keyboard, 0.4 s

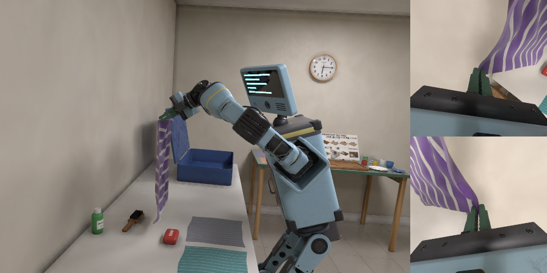R -150 127 1433, -82 57 8, -57 -82 6, 6. L -168 126 1206, -81 58 7, 58 81 -4, 3. Base. Camera 662, 1 16 99, 100 -6 0

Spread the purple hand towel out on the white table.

R> z2 L> z2 B -21 -65 -0.1
